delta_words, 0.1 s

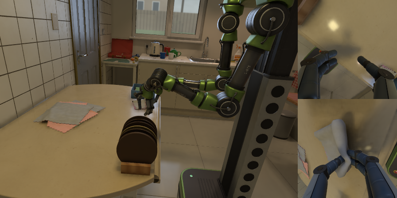R 35 527 1288, -46 89 -5, 88 46 9, 0, tips 0 -10 146, 12 7 146, -12 7 146. L -2 435 940, -9 99 11, -61 -14 78, 50, tips 0 34 145, 12 -33 146, -12 -33 147. Base. Camera 1342, 2 36 93, 100 -6 0

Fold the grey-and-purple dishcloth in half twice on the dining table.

R right 9 down 9 away 2 tipaway 0t500527485i500479490m500480490 L right 0 open 1t500500500i500500500m500500500 B500500500
